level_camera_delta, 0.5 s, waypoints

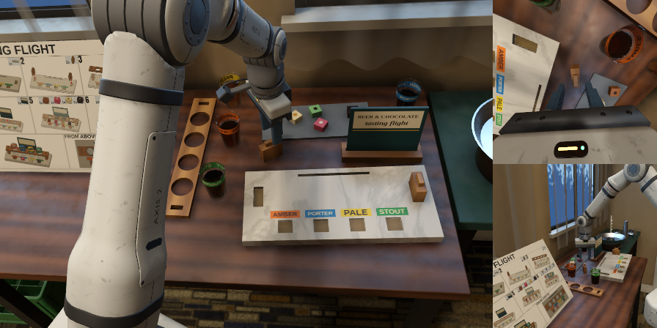R -19 706 664, 0 100 0, -43 0 90, 40. Base. Camera 789, -8 77 63, 99 10 0

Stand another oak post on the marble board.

R497502502500502500500 B500500500
